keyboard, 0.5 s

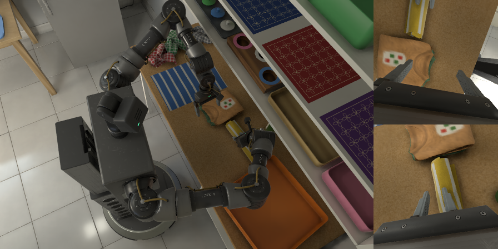R 290 1271 554, -26 86 43, 85 -1 52, 31. L 137 1203 675, 14 96 -24, -86 0 -52, 110. Base. Camera 2175, 2 90 44, 100 -2 0

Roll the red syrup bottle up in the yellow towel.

R> d19 r1 w11
